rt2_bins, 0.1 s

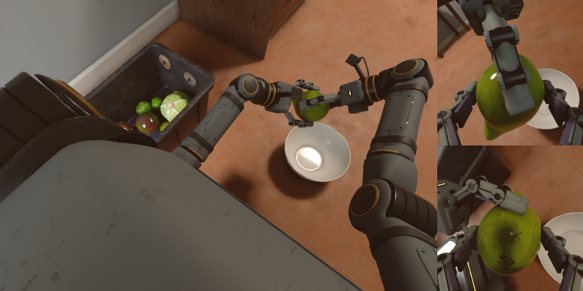R 564 44 345, -23 62 -75, 71 -42 -57, 92. L 566 43 344, 56 -73 -39, -81 -40 -42, 92. Camera 101 36 911, 32 24 -91, 60 -80 0

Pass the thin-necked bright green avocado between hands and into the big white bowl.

0 128 128 128 128 128 128 43 128 128 128 128 128 128 0
